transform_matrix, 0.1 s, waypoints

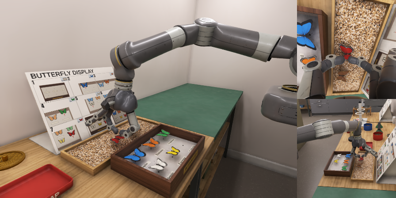R 567 402 857, 10 2 -99, 98 15 10, 7, tips 0 -17 157, 30 123 159, 0 14 160, -30 124 157. Base. Camera 132 819 1156, 57 -78 -26, -80 -60 5
matrix: -0.153 0.983 0.100 0.567 0.988 0.152 0.016 0.402 0.001 0.101 -0.995 0.857; gripper: 0.007; thumb: 0.000 -0.017 0.157; index: 0.030 0.123 0.159; middle: 0.000 0.014 0.160; ring: -0.030 0.124 0.157
base: 0.000 0.000 0.000

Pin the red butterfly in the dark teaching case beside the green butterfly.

matrix: -0.141 0.984 0.110 0.567 0.990 0.140 0.019 0.406 0.004 0.111 -0.994 0.849; thumb: 0.000 -0.017 0.158; index: 0.030 0.126 0.156; middle: 0.000 0.014 0.159
